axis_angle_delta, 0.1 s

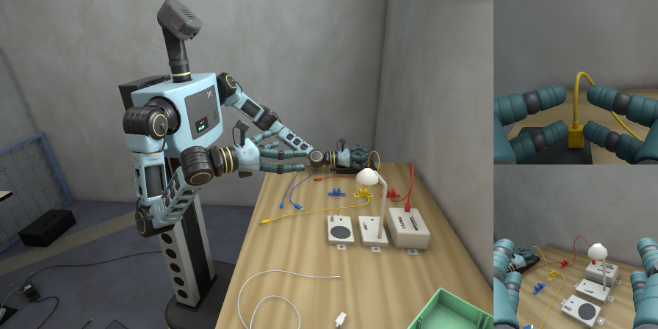R 462 -207 341, 73 68 -6, 67 -73 -11, 112, tips 19 -66 131, 19 66 131, -19 66 131, -19 -66 131. L 658 356 77, 98 18 4, 18 -98 -3, 15, tips 19 16 108, 19 -15 108, -19 -15 108, -19 14 108. Base. Camera 645 -829 617, -39 82 -43, 92 38 -11

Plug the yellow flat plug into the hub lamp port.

right position: 0.0 0.0 0.0; rotation: -0.15 -0.99 0.05 0.1
left position: 0.1 0.0 0.1; rotation: 0.30 -0.95 -0.01 0.2; gripper: 2.8; thumb: 0.0 0.6 0.0; index: 0.0 -0.7 0.1; middle: 0.0 -0.9 0.1; ring: 0.0 1.0 0.1
base: 0.0 0.0 0.0
